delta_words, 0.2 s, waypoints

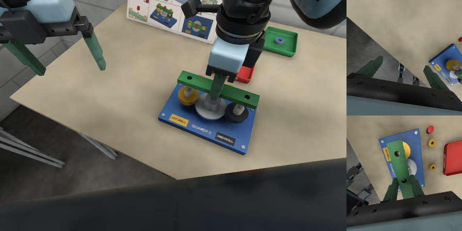R 97 263 228, 1 100 0, 41 0 91, 32. L -205 219 243, 0 100 0, 99 0 13, 110. Camera 404, 0 86 50, 100 0 0

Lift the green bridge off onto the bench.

R left 30 down 30 near 50 tipaway 0 close 12 L right 0 tipaway 0
